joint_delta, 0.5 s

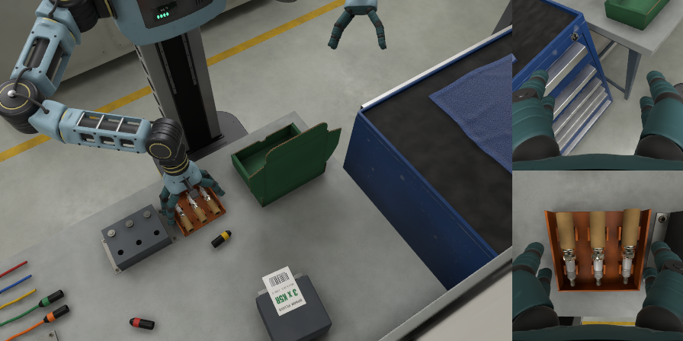R joints 78 49 -89 101 -108 76 -38, 521 -202 25, 20 0 -98, 4 -100 0, 112, tips 19 -70 128, 19 70 129, -19 70 129, -19 -70 129. L joints -17 30 50 126 -95 92 -147, 391 380 140, 63 -49 -60, -73 -65 -22, 112, tips 19 66 131, 19 -66 131, -19 -66 131, -19 66 131. Torso joints 691. Base. Camera 1015 -265 935, -46 23 -86, 51 86 -5

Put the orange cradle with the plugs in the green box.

R496500498500495495502494t500510503i500490503m500496503r500510503
